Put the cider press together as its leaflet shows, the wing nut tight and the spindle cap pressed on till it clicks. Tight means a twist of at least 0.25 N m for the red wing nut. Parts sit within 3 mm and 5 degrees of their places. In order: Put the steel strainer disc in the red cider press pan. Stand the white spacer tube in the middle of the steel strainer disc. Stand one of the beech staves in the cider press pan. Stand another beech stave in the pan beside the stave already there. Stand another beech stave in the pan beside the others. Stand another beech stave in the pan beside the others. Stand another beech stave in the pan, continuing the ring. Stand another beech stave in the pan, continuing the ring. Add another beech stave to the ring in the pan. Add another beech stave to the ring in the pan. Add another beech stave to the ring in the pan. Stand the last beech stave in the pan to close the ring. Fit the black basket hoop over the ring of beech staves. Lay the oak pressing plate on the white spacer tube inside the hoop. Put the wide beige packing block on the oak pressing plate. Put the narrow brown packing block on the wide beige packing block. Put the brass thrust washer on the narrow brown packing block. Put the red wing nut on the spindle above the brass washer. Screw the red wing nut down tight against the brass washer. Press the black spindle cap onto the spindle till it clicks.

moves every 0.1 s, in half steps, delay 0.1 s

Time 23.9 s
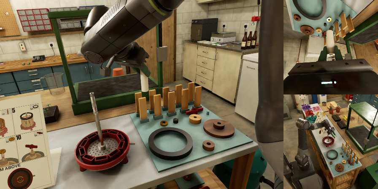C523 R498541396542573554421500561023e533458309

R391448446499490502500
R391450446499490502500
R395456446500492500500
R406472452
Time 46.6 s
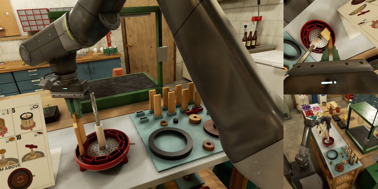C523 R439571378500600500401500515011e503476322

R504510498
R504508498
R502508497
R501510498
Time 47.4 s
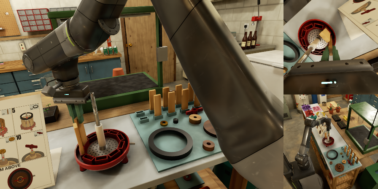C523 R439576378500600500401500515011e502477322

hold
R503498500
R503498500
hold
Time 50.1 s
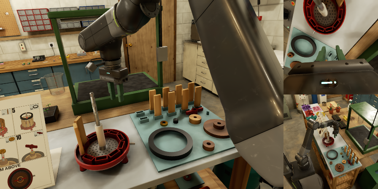C523 R474569404500600500422500562034e519472333

R592510567501538498500
R591512566501538498500
R592512564501538498500
R586512562502536501500
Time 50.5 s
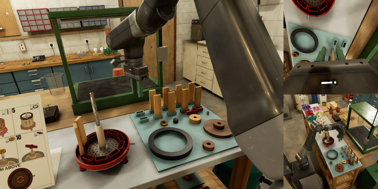C523 R494572419500600499443501582034e525474341

R578510556502534501500
R562508544501526498500
R544504531501518498500
R525502516500510500500
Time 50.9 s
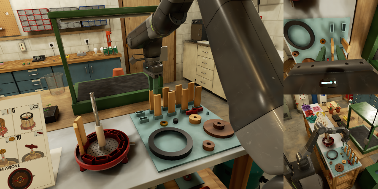C523 R510574431500600500465500594034e531477349

R509500504500504500500
hold
hold
hold
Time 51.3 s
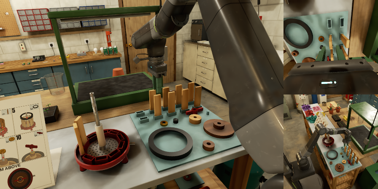C523 R513575434500600500470500595034e532478351

hold
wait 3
R500524497
R501548498
R501550498
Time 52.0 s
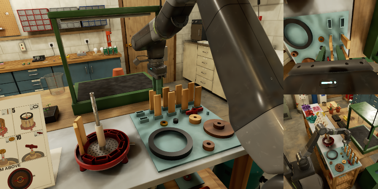C523 R513578433500600500469500595034e532478352

R502536497
R502518497
hold
R501500498
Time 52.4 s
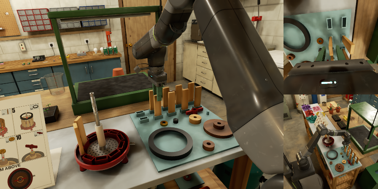C523 R513585433500600500469500595034e531481354

R501500498500500500466
hold
hold
hold
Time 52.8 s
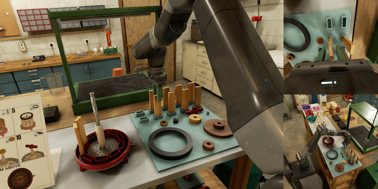C523 R513585433500600500469500595034e531481354

R500498497
hold
R501494498
R501470498
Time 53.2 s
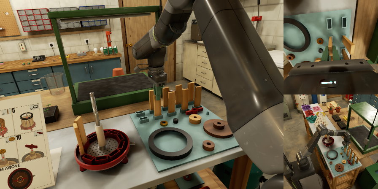C523 R513585433500600500469500595011e531481354

R500444497
R494426491500502500500
R488426479500506500500
R472444457500512500500
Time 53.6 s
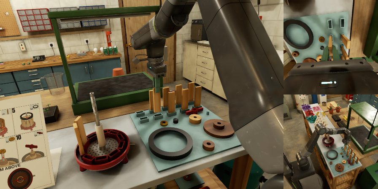C523 R512573432500600500471500596011e532478351

R457468438500516500500
R446486422500520500500
R441494416500524500500
R440498413500524500500
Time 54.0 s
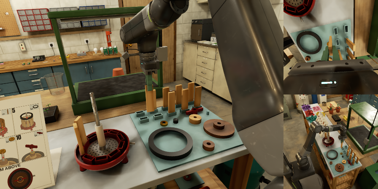C523 R502567418500600500484500599011e531471340

R440498413500524500500
R440496413499524502500
R440496413499522502500
R440498413499522502500
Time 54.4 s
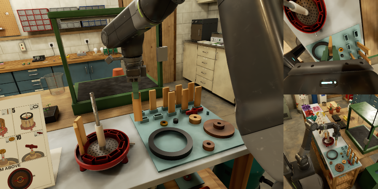C523 R489567400500600501502499600011e528466328

R440498413499524502500
R440496413500524500500
R440496413500524500500
R442498414499524502500
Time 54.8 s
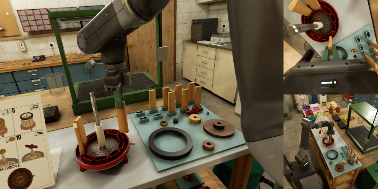C523 R475567381500600501520499598011e526463318

R442498414499522502500
R441498416497522500500
R440498420499522502500
R438506446499518502500
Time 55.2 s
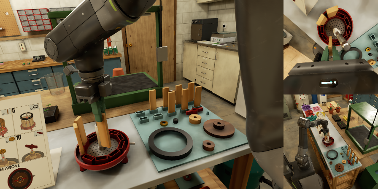C523 R462567362500600500536500593011e523462310

R439514472500514500500
R451518498
R467514510499502502500
R487506510
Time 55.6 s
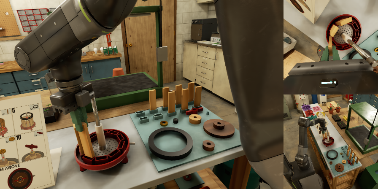C523 R450570358501600500544499590011e515465309

hold
hold
hold
R501498498
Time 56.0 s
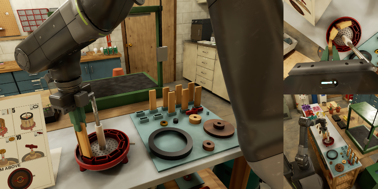C523 R449570359500600500544500590011e514466310

hold
R503500500
R504504501
R506508499
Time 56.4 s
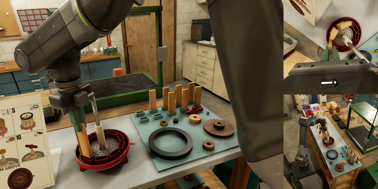C523 R449570359500600500544500590011e513466310

R504508498
R501508498
R501510498
R503510500
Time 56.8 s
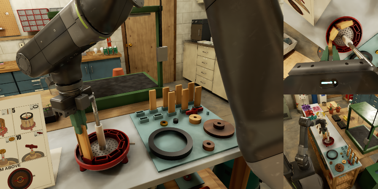C523 R449573359500600500544500590011e513467311

R503510500
R503510500
R503510500
R503510500
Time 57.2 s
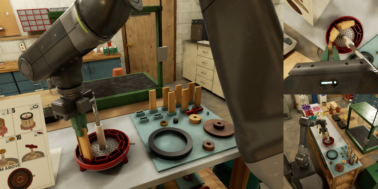C523 R449575359500600500544500590011e512467311

R503510500
R501508498
R501504498
hold
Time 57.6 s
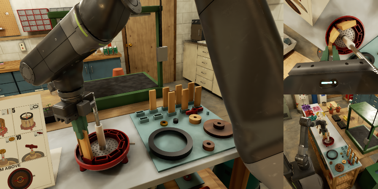C523 R449577359500600500544500590011e511468312

hold
R503498500
hold
hold
hold
R501498498500500500515
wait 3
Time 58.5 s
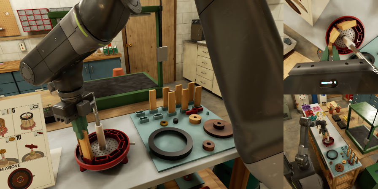C523 R449577359500600500544500590011e511468312

hold
hold
R503492500
R504468498
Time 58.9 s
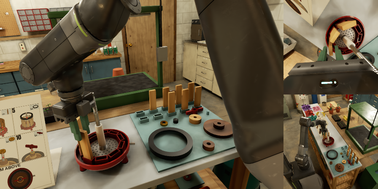C523 R449577359500600500544500590026e511468312

R510450490
R524452475500496500500
R540466467500490500500
R562484474500486500500
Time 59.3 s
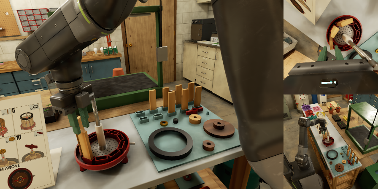C523 R451569356500600500543500590026e516465309

R579496494500484500508
R589500524500482500500
R586500552500480500500
R574504575500480500500
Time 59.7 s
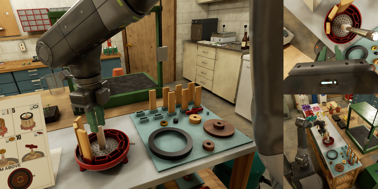C523 R466567355500600500532500595026e527460306

R561506588501480498500
R552506597501480498500
R546506599501480498500
R542508601501482498500
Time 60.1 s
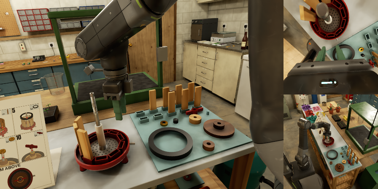C523 R480568374500600500517500599034e530460313

R539508602500482500500
R539508602500482500500
R539506602503482500500
R540506600503482500500
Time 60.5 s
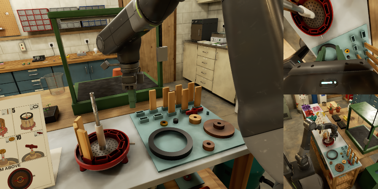C523 R489570396500600499503501600034e528465326

R540506600500482500500
R540508600500480500500
R538508599503480500500
R538506599503482500500
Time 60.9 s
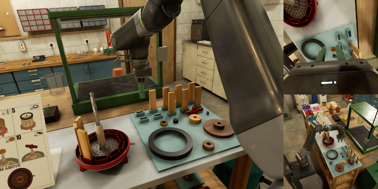C523 R497572418500600499488501599034e527473341

R537506598502482501500
R534506591502484501500
R531506576501486498500
R524502555501490498500
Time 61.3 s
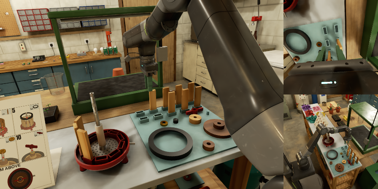C523 R505574440500600500475500597034e528483356

R515502536502494501500
R510500517502496501500
hold
R500498497
